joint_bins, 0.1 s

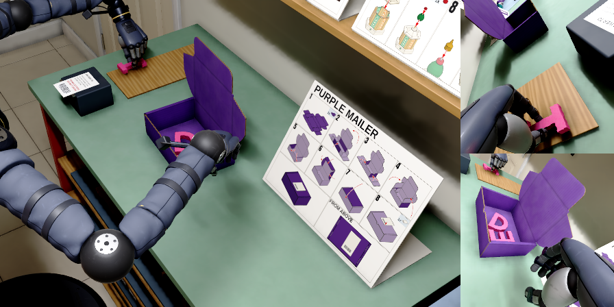R joints 62 64 -61 102 97 -52 -25, 552 -239 148, 10 14 -99, 59 79 17, 24, tips 15 28 125, 21 66 125, 4 66 125, -12 67 121, -28 69 109. L joints 59 53 -55 49 107 -83 -89, 569 434 32, 0 0 -100, -22 98 0, 1, tips 15 -36 124, 16 -59 125, 7 -44 65, -10 -40 58, -21 -41 52. Torso joints 682. Base. Camera 96 -1261 1182, 33 67 -67, 90 -44 -1

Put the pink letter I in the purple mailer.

128 128 128 128 128 128 128 62 128 128 128 128 128 128 128 128 128 128 128 128 128 128 128 133 132 130 135 127 123 137 0 128 128 128 128 128 128 128 128 128 128 128 128 128 127 127 128 128 128 128
